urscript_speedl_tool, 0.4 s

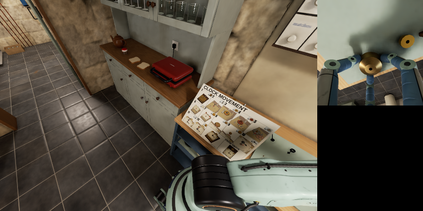R 781 704 -20, 0 100 0, 96 1 -27, 51, tips 0 -32 147, 30 17 147, -30 17 147. Base. Camera 1529, 0 75 66, 100 0 0

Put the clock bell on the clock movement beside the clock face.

speedl(in_tool([0.000, 0.000, 0.000, 0.00, 0.00, 0.00]), a=5)
rq_move(197)
set_thumb([0.000, 0.030, -0.009])
set_index([-0.034, -0.018, -0.015])
set_middle([0.033, -0.019, -0.013])
set_base([0.000, 0.000, 0.000])
